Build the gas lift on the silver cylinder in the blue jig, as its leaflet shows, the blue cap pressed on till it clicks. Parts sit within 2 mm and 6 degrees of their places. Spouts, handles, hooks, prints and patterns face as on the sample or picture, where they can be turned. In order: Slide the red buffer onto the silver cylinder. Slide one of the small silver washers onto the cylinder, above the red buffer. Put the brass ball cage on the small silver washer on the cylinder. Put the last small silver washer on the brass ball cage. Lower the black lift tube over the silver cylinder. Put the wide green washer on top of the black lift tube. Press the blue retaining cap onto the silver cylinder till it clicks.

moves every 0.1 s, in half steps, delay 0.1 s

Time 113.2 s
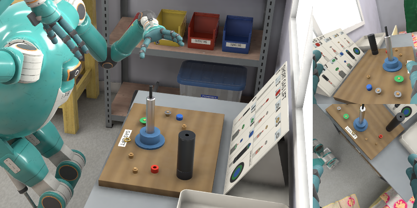C532 R445652567541590517561487422126t500425646i512574647m488574647e373653534 L510704671522508403407532482126t500575645i512426647m488426647e455755754

hold
B500498500
B499494500
B498488500
B497482500
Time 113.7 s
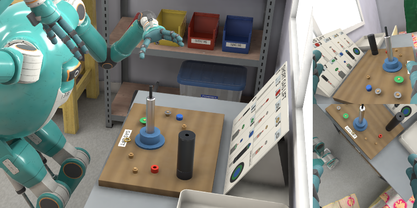C532 R444652565541590517561487422126t500425646i512574647m488574647e372653532 L510704669522508403407532481126t500575645i512426647m488426647e454755751

B496476500
B495472500
B494469499
B494467499
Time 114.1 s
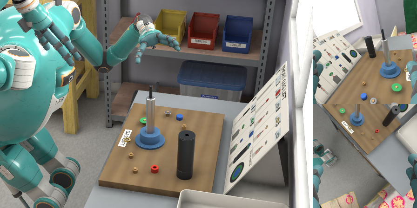C532 R439652553541590517561487422126t500425646i512574647m488574647e368653521 L505704658522508403407532482126t500575645i512426647m488426647e450755740

B494466500
B494466500
B494467500
B494469500
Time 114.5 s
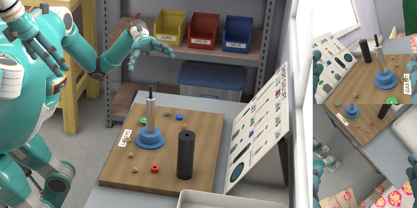C532 R434652538541590517561487422126t500425646i512574647m488574647e362653506 L500704643522508403407532482126t500575645i512426647m488426647e445755726

B495472500
B496476500
B497480500
B498486499
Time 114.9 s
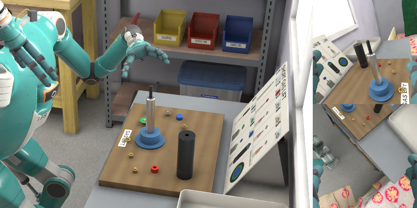C532 R430652528541590517561487422126t500425646i512574647m488574647e358653496 L496704632522508403407532482126t500575645i512426647m488426647e441755715

B498492499
hold
hold
hold
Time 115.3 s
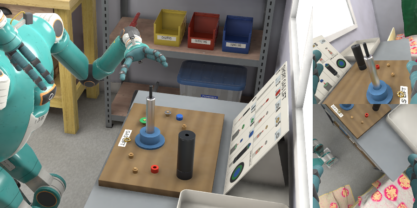C532 R429652526541590517561487422126t500425646i512574647m488574647e357653494 L495704631522508403407532482126t500575645i512426647m488426647e440755713

hold
hold
hold
hold
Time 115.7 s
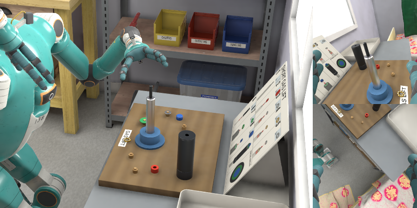C532 R429652526541590517561487422126t500425646i512574647m488574647e357653494 L495704631522508403407532482126t500575645i512426647m488426647e440755713

hold
Le499486525
Le499470554
Le498458565
Le498452565
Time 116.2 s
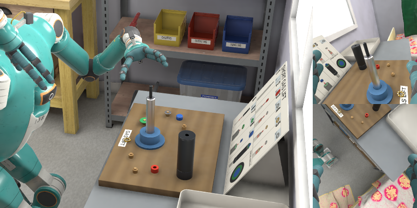C532 R429652526541590517561487422126t500425646i512574647m488574647e357653494 L495704630522508403407532482126t500575645i512426647m488426647e440749723

Le500450561
Le501446557
Le501444554
Le502442548
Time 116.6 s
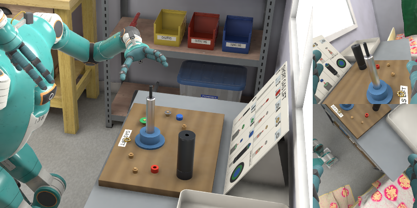C532 R429652526541590517561487422126t500425646i512574647m488574647e357653494 L495704630522508403407532482126t500575645i512426647m488426647e440737736

Le503446541
hold
hold
Le500494503
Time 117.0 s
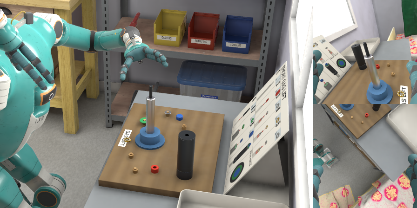C532 R429652526541590517561487422126t500425646i512574647m488574647e357653494 L495704631522508403407532482126t500575645i512426647m488426647e440730741

hold
hold
L502498479t500496500i500504500m500504500
L505496456501496501500t500488500i500512500m500512500
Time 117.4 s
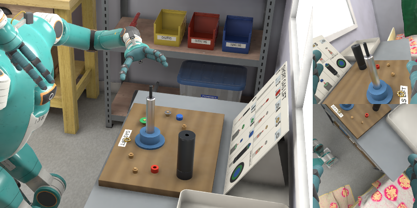C532 R429652526541590517561487422126t500425646i512574647m488574647e357653494 L495704629522508403407532482126t500574646i512427647m488427647e442729741

L506494439507490504500t500488500i500512500m500512500
L506492431511488509500t500490500i500511500m500511500e573466469
L505490424512484510500t500493500i500511500m500511500e577516427
L509490417517476512500t500495500i500511500m500511500e586538391
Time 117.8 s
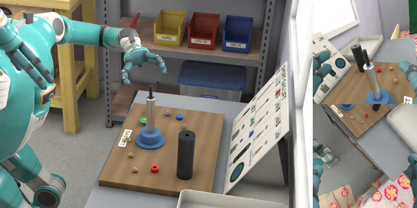C532 R429652526541590517561487422126t500425646i512574647m488574647e357653494 L497703614530516406407528476100t500560646i512443647m488443647e457725732

L511488413519472515500t500495500i500511500m500511500
L512488411518470516500t500494500i500511500m500511500
L511490410519470515500t500492500i500511500m500511500
L511496410519470515500t500491500i500511500m500511500
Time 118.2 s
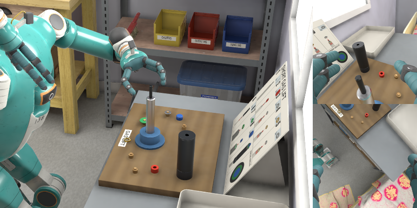C532 R429652526541590517561487422126t500425646i512574647m488574647e357653494 L500701594546533418411523460079t500553646i512456647m488456647e477726702

L509506411519470515500t500491500i500512500m500512500
L509518414521472516500t500491500i500512500m500512500
L508530418521472516500t500492500i500512500m500512500
L506546425519472515500t500492500i500506500m500506500e506468393
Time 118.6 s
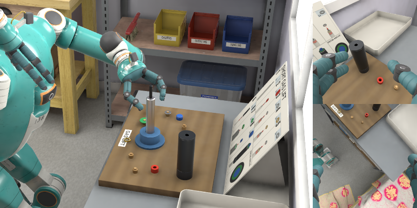C532 R429652526541590517561487422126t500425646i512574647m488574647e357653494 L503705576557550435419520444054t500542646i512470647m488470647e485718673

L506560436519472515500t500489500i500505500m500505500e506454420
L506570451519472515500t500488500e510442441
L505578465519474515500t500498499i500503499m500503499e506442451
L504586475519474515500t500495498i500505498m500505498e501452455
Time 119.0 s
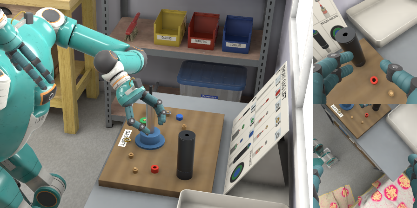C532 R429652526541590517561487422126t500425646i512574647m488574647e357653494 L504720565563565457431521431039t500531646i512475647m488475647e487707657

L502588484515476513500t500497499i500501499m500501499e498462463
L500592494511484512500t500492499i500504500m500504500e495496477
L501582499507490507500t500489498i500506499m500506499
L500564500t500488497i500508498m500508498
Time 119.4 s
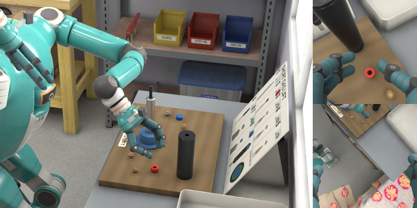C532 R429652526541590517561487422126t500425646i512574647m488574647e357653494 L504740563562573472439523424027t500524644i512480646m488480646e485705651

L500538500t500503501i500495501m500495501
hold
hold
hold
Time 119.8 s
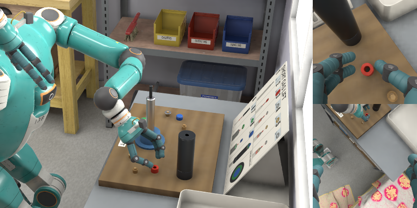C532 R429652526541590517561487422126t500425646i512574647m488574647e357653494 L504745563562573472439523424032t500525645i512476646m488476646e485708652

L500500500i500499500m500499500
L500504500
L501514501
L503522500
L503524500
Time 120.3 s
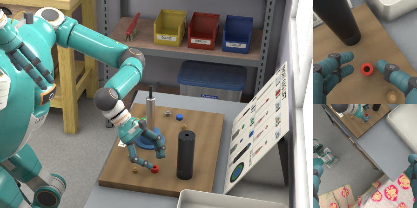C532 R429652526541590517561487422126t500425646i512574647m488574647e357653494 L505747563562573472439523424034t500526645i512475647m488475647e485709652

L500522500
L499520499
L499516499
hold
